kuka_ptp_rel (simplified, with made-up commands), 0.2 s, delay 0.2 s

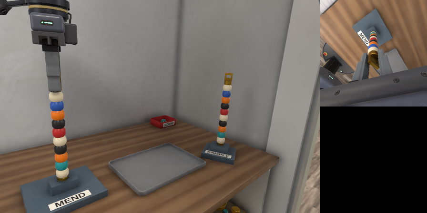R joints -24 37 56 0 86 125, 549 215 251, 1 0 -100, 98 -19 1, 21. Torso joints 440. Base. Camera 104 268 314, 80 -55 -24, -56 -83 4

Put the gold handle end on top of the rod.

PTP_REL {A1 0.02, A2 0.07, A3 -0.10, A4 0.04, A5 0.10, A6 12.35}
GRIP(0.0)
